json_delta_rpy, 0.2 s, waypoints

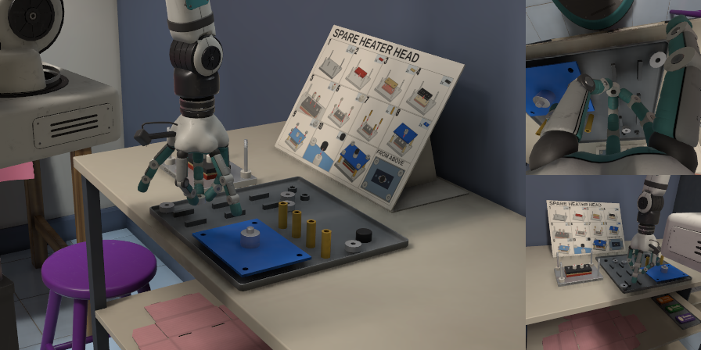R 390 10 62, 0 0 -100, 96 29 0, 16, tips 0 -15 146, 99 -32 140, 10 13 146, -10 13 147, -99 -32 140. Base. Camera -484 -1125 645, 63 69 -36, 74 -67 1

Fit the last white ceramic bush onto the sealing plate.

{"arm": {"position": {"x": 26.6, "y": 33.3, "z": 26.2}, "rotation": {"roll": -0.1, "pitch": 0.1, "yaw": 3.5}, "grip": 0.01, "thumb": {"thumb_x": 0.0, "thumb_y": 8.8, "thumb_z": -4.8}, "index": {"index_x": -6.0, "index_y": 2.0, "index_z": 4.0}, "middle": {"middle_x": -5.3, "middle_y": -6.7, "middle_z": -4.4}, "ring": {"ring_x": 4.8, "ring_y": -6.3, "ring_z": -3.7}, "little": {"little_x": 7.0, "little_y": 2.0, "little_z": 4.0}}, "base": {"forward": 0.0, "left": 0.1, "turn_left": 0.0}}
